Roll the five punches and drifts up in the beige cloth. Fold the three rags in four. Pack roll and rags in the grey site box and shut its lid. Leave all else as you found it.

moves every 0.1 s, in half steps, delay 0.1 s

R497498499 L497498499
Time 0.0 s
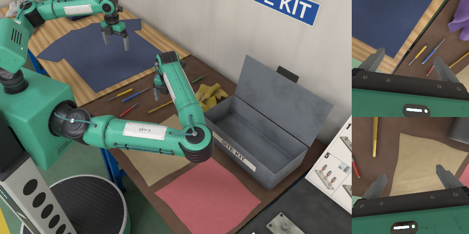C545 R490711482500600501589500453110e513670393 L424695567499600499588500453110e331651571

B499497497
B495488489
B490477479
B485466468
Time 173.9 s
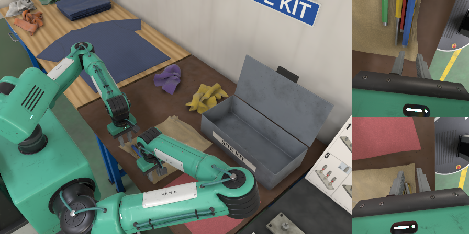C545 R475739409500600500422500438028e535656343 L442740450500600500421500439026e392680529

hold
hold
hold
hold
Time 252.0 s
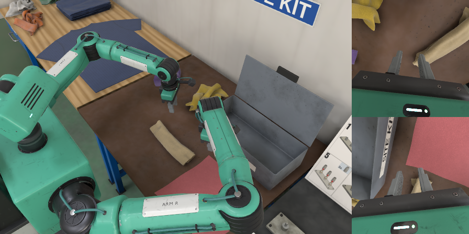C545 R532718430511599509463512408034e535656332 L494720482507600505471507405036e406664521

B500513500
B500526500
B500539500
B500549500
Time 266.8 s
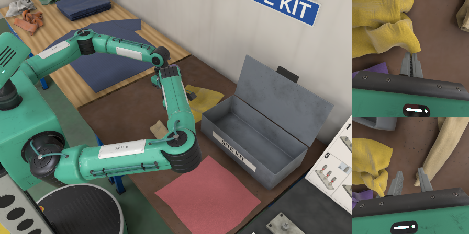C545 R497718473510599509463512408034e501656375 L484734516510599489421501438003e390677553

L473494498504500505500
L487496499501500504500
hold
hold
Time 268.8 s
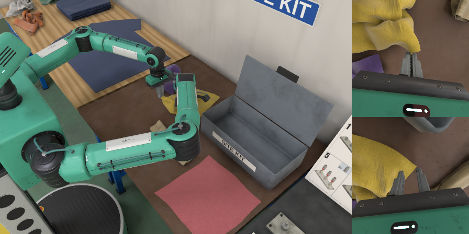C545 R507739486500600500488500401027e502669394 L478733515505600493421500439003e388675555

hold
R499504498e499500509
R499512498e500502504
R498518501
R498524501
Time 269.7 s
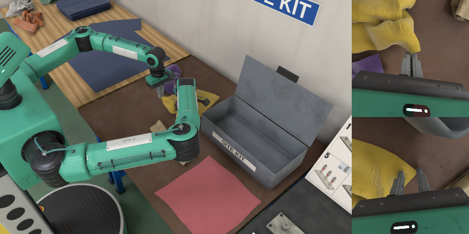C545 R507746486500600500488500401027e502671395 L478733515505600493421499439003e388675555

hold
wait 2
R496498501
hold
hold
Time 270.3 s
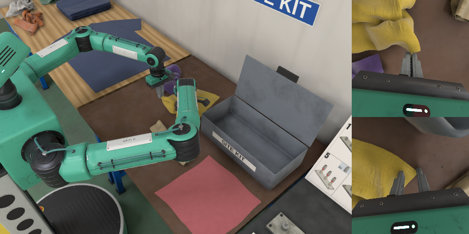C545 R507746486500600500488500401027e502671395 L478733515505600493421500439003e388675555

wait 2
R497502499
R497504499
R499504498
R499506498500500500497
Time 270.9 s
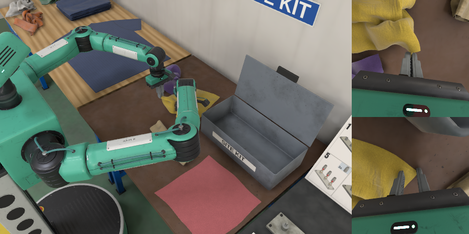C545 R507746486500600500488500401027e502671395 L478733515505600493421500439003e388675555

hold
R499504498
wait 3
R497504499498500501503
hold
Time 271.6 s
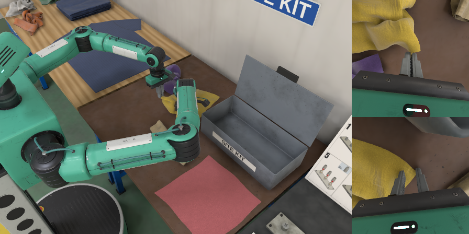C545 R507746486500600501488501401024e502672395 L478733515505600493421500439003e388675555

R499506498500500500496
R498504501
R498504501498500501496
hold
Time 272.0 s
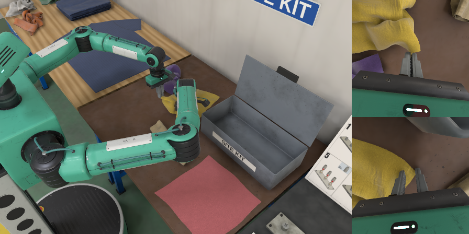C545 R507746487500600501488501401022e502672395 L478733515505600493421500439003e388675555

R498506501500500500497
hold
R498504501497500499497
hold
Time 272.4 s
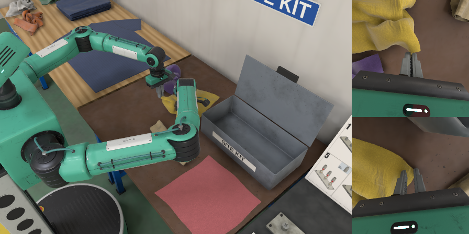C545 R507746487500600501488501401015e502672395 L478733515505600493421500439003e388675555

R499504503500500500494
R500504506500500500494
R500504506500500500495
R497504503
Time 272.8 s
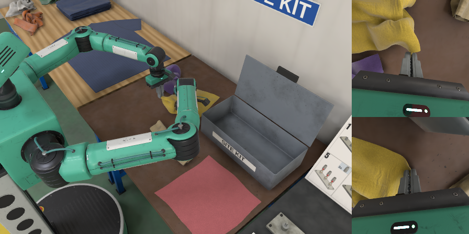C545 R507746488500600500488500401002e502672397 L478733515505600493421500439003e388675555

hold
R497506499
hold
R497504499
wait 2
R497494499501504502500 L496492501499500498500
R495482498503508503500 L495484504497500497500
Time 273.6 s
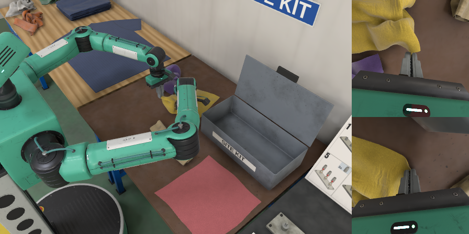C545 R507746488500600500488500401002e502672397 L478733515505600493421500439003e388675555

R494460496507514506500 L492474507493500494500
R492442497510520509500 L487464511493500492500
R491430495511524511500 L484454515490500491500e469488521
R491424493511526513500 L482450516487500490500
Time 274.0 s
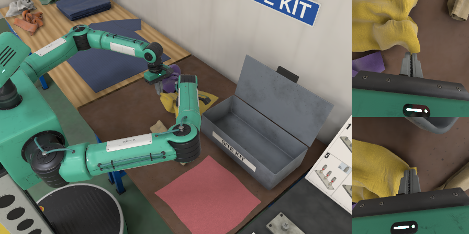C545 R507739488496600505477504403002e502670392 L477728517509599489421500438003e385674558

R489418494510526515500 L483446517487500490500
R489416494510526515500 L484442519487500490500
R491420495510526515500 L484444519490500491500
R490424495508524514500e496476480 L481444518490500491500
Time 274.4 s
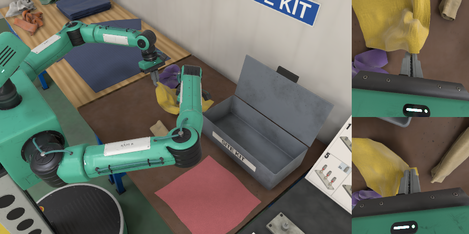C545 R505721486487598516458509410002e502665385 L474716521516596479421500438003e376672563

R488424496508524514500 L481438516490500491500
R482420498508524514500 L479432517491500493500e474480510
R481418501507522517500 L476428516491500493500
R478416504507522517500 L474422515491500493500
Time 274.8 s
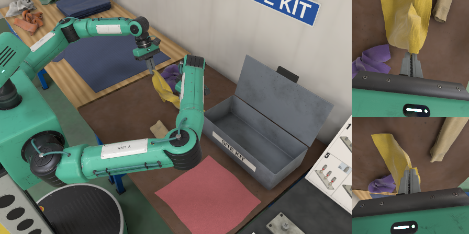C545 R502704486480595525440509420002e501660379 L470702525522593472421501438003e369668566

R474420506507522517500 L471424518491500493500
R473424508506520515500e494474500 L471426518491500495500
R474434510505516513500 L469436519494500496500
R473444513504512509500 L469446521494500496500
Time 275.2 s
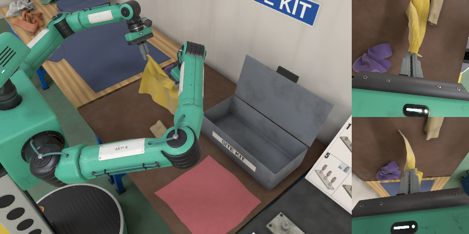C545 R497686487473590534427504431002e500655377 L464685529527590466421500438003e362664569

R470456516503508507500 L465458527494500496500e469492510
R466466522502506506500 L460468531497500497500e461492511
R459472531501504504500 L454472535497500497500
R455476537501502504500 L451476539
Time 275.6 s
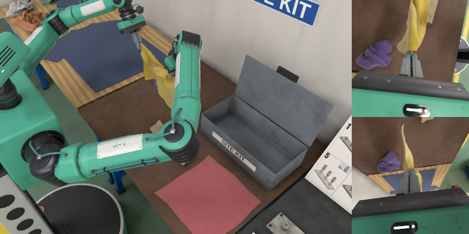C545 R491676491470588538423501437002e499651380 L457676535530588463422500438003e355662571

R453478540501502504500 L450480541
R456482537 L455482537499502498500
R466486528 L465486527
R475492518503502501500 L477492518
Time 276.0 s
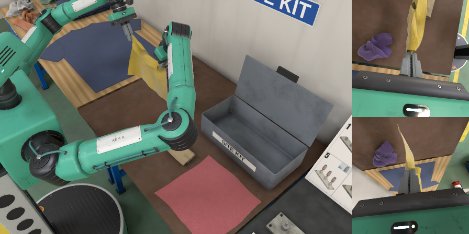C545 R480672501469587539422500438002e497647389 L446671545531587461421501438003e344663574

R488496507 L488496507
hold
hold
hold
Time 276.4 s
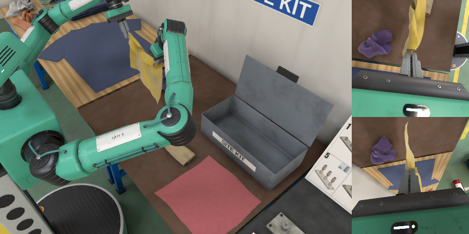C545 R478671503469586540421500438002e497647390 L444670547531587461421501439003e343663574

hold
hold
hold
hold
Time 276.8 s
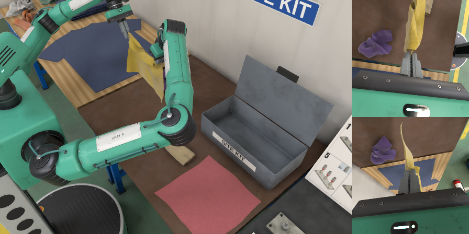C545 R478671503469586540421500438002e497647390 L444670547531587461421501439003e343663574

R499498496 L500498496
hold
hold
hold
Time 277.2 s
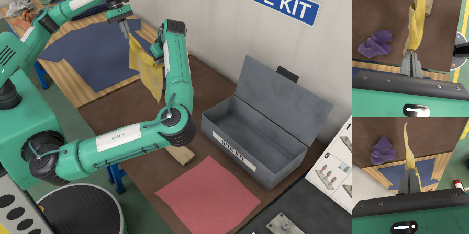C545 R478671502469586540421500438002e497647390 L444670547531587461421501439003e343663574

hold
hold
hold
hold
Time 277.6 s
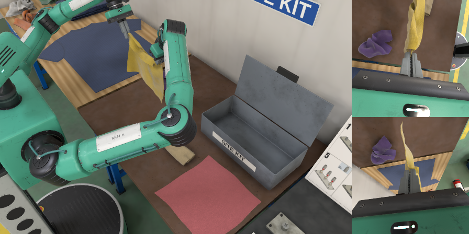C545 R478671502469586540421500438002e497647390 L444670547531587461421501439003e343663574

hold
hold
hold
hold
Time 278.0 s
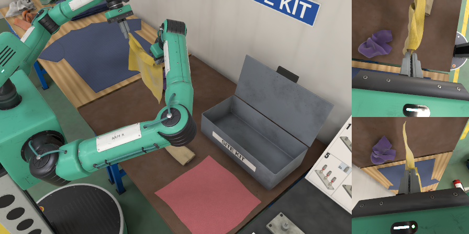C545 R478671502469586540421500438002e497647390 L444670547531587461421501439003e343663574

hold
hold
hold
hold
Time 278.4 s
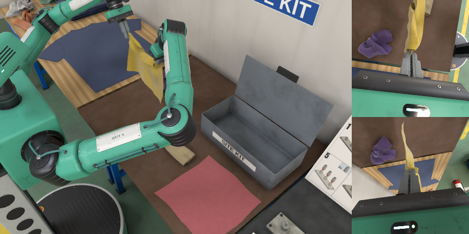C545 R478671502469586540421500438002e497647390 L444670547531587461421501439003e343663574

hold
hold
hold
hold
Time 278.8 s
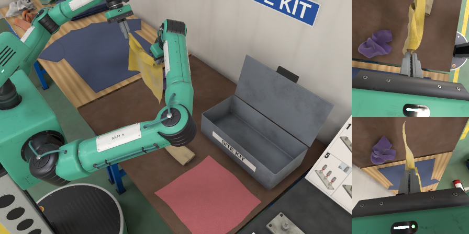C545 R478671502469586540421500438002e497647390 L444670547531587461421501439003e343663574

hold
hold
hold
hold
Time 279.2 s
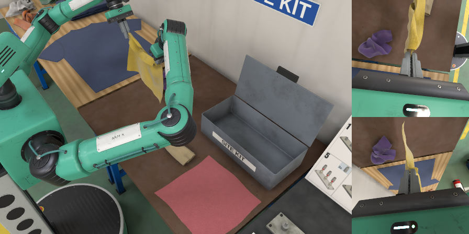C545 R478671502469586540421500438002e497647390 L444670547531587461421501439003e343663574

R512496504497500499500 L503498514e504496499
R525492509 L509496529498498501500e507494497
R526492511 L510498531
R518496508 L504500522
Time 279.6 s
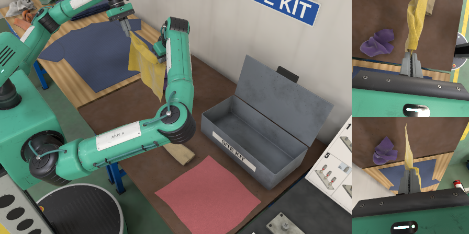C545 R482670504469587539421499438002e497647392 L445670551531587460422500438003e343662574

R500506496501500497500 L493508503
R483518483e502502484 L480520487
R469532471 L468532474
R462540468 L462540468
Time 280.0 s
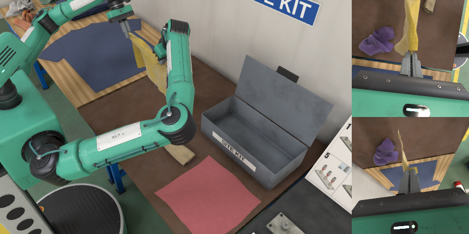C545 R481673503470587539421501438002e497647391 L443674551531587461422500438003e342664575

R461544466 L459546467
R461542466 L460544469
R462542468 L462542470e461520505
R465538471 L465538471e465516503
